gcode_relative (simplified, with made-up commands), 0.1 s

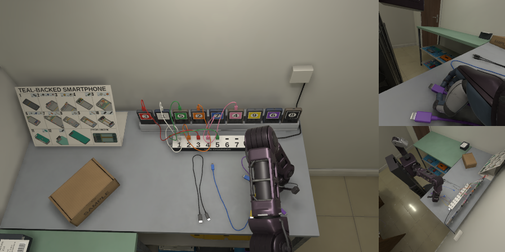R 59 -345 -2, -35 41 -84, 75 66 1, 6, tips 15 26 90, 15 51 92, 5 37 62, -8 34 56, -18 33 50. Base. Camera 168 33 1240, 22 -48 -85, -95 -30 -8

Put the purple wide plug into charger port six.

G91 G1 X0.0 Y0.0 Z0.0 A0.0 B0.0 C0.0 S0.0
M100 (thumb) 0.9 5.4 -2.5
M100 (index) 1.1 -5.1 -2.8
M100 (middle) 0.0 0.0 -1.6
M100 (ring) 0.0 0.0 -1.0
M100 (little) 0.4 -0.1 -2.0
